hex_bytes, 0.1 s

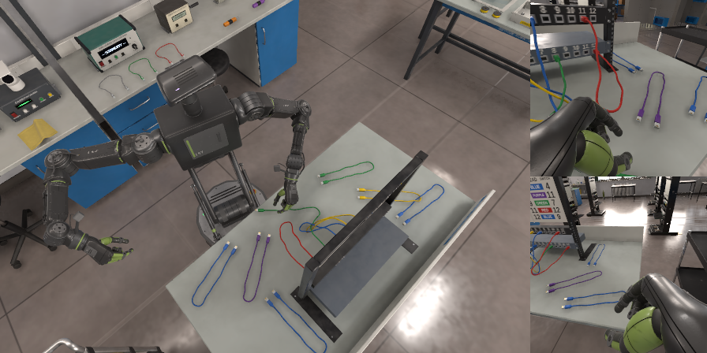R -563 1035 315, 51 77 38, 59 0 -81, 14, tips 15 26 124, 15 67 125, 6 44 74, -10 40 66, -22 39 60. L -17 1242 545, -59 76 -28, -42 0 91, 14, tips 15 -27 124, 15 -67 125, 7 -43 73, -10 -40 66, -21 -39 59. Base. Camera 1322, -5 87 49, 100 6 0

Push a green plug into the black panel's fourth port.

800800800800800800D9D8008008008008008008008008008008008008008008007F586685C76C8088A7DBA800800800800800800800800800800800800800800800800800800
